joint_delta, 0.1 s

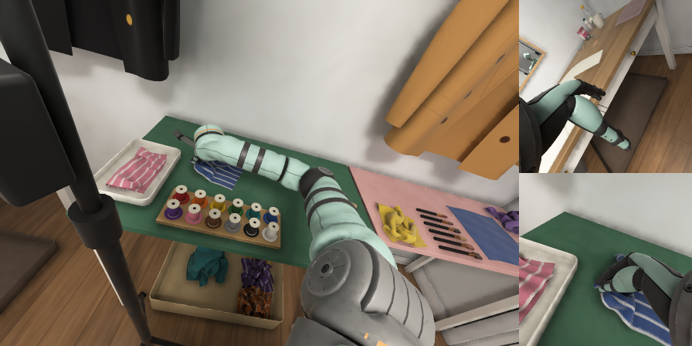R joints 41 71 -22 98 62 -90 137, 621 -452 38, 39 20 -90, 33 -94 -7, 0, tips 9 38 105, 18 46 106, 3 50 105. L joints 90 63 -55 95 87 -97 90, 666 220 168, 0 0 -100, -99 -16 0, 81, tips 13 10 103, 18 -89 104, 3 -89 105. Torso joints 112. Base. Head -55 30. Camera 212 -75 499, 31 -71 -63, -78 -57 26

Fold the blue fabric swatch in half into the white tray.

R463526528528497535509500t506524490i498481491m501494498 B500500500
